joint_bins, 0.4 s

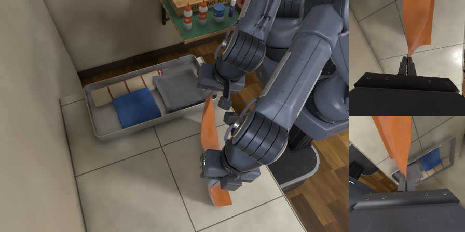R joints -47 50 -7 68 -28 84 162, 481 53 245, 14 -30 -95, 90 -36 24, 2. L joints -36 50 -80 75 -135 -73 -150, 575 287 244, 22 -9 -97, -90 36 -24, 2. Torso joints 516. Base. Camera 730 455 874, -18 -50 -85, -93 36 -1

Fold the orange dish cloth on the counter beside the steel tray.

128 128 128 128 128 128 128 0 129 128 128 127 128 128 128 1 128 128 128 128
